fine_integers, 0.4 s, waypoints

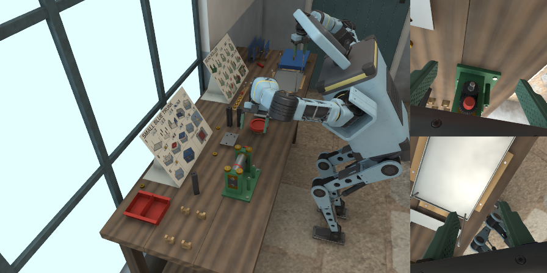R 381 -393 205, 0 0 -100, -75 -67 -1, 52. L 464 311 125, -1 50 -86, -100 -1 0, 102. Base. Camera 133 1520 1083, 34 -70 -62, -92 -38 -7
38113,-39294,20458,-28625,12821,-34,5221,46389,31051,12548,-19399,19140,5263,10203,0,0,0

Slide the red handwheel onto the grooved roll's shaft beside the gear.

38116,-39269,20464,-28627,12823,-36,5221,46798,23579,12034,-22811,22360,-608,11000,2,0,0
